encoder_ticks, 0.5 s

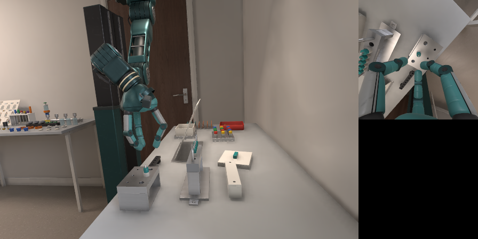R joints 81 29 75 41 -99 100, 225 -447 160, 1 -1 -100, -99 -13 -1, 26, tips 0 -35 152, 12 7 152, -13 7 153. Torso joints 826. Base. Camera 460 -938 317, -25 95 -18, 97 24 -7
2967,2381,2902,2514,917,3190,26,0,-35,152,12,7,152,-13,7,153,826,0,0,2048

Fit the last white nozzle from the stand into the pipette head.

2977,2398,2828,2506,953,3152,26,0,-35,153,12,7,152,-13,7,153,826,0,0,2048
